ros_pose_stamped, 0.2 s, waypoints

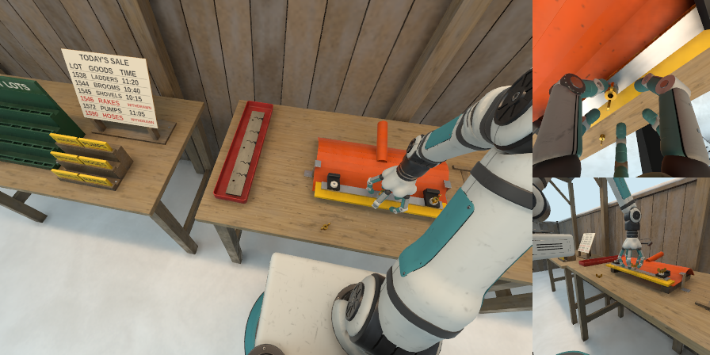R 462 -122 99, 0 0 -100, -100 7 0, 72, tips 0 -44 146, 42 -13 146, 26 35 146, -26 35 147, -42 -13 146. Base. Camera 10 200 833, 52 10 -85, 20 -98 0
pose: {position: {x: 0.4617, y: -0.1224, z: 0.0989}, orientation: {x: -0.683, y: 0.730, z: 0.001, w: 0.000}}
gripper: {position: 0.0718}
thumb: {thumb_x: 0.0000, thumb_y: -0.0440, thumb_z: 0.1465}
index: {index_x: 0.0420, index_y: -0.0133, index_z: 0.1463}
middle: {middle_x: 0.0257, middle_y: 0.0354, middle_z: 0.1461}
ring: {ring_x: -0.0259, ring_y: 0.0355, ring_z: 0.1466}
little: {little_x: -0.0419, little_y: -0.0135, little_z: 0.1462}
base: {forward: 0.0000, left: 0.0000, turn_left: 0.000}

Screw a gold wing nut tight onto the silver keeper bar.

pose: {position: {x: 0.4594, y: -0.1306, z: 0.0992}, orientation: {x: -0.717, y: 0.697, z: 0.002, w: -0.001}}
gripper: {position: 0.0721}
thumb: {thumb_x: 0.0000, thumb_y: -0.0445, thumb_z: 0.1465}
index: {index_x: 0.0421, index_y: -0.0132, index_z: 0.1463}
middle: {middle_x: 0.0257, middle_y: 0.0356, middle_z: 0.1461}
ring: {ring_x: -0.0262, ring_y: 0.0358, ring_z: 0.1467}
little: {little_x: -0.0411, little_y: -0.0132, little_z: 0.1461}
base: {forward: 0.0001, left: -0.0001, turn_left: 0.000}
